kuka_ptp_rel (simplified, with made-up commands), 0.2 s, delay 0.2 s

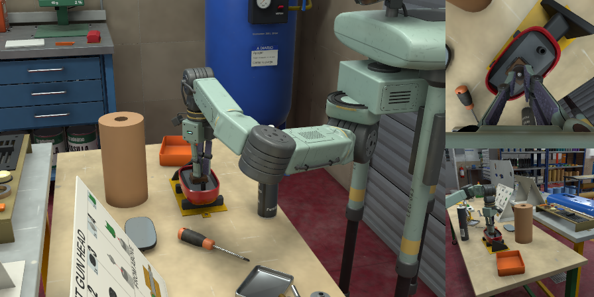R joints -40 100 74 122 73 98 -38, 584 -149 95, 0 0 -100, -73 -68 0, 16. Torso joints 621. Base. Camera 829 1077 690, -22 -89 -39, -97 24 1

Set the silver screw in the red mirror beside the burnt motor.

PTP_REL {A1 -0.09, A2 0.50, A3 0.37, A4 -0.23, A5 -0.02, A6 -0.69, A7 22.23}
SET_torso({t1 1.2})
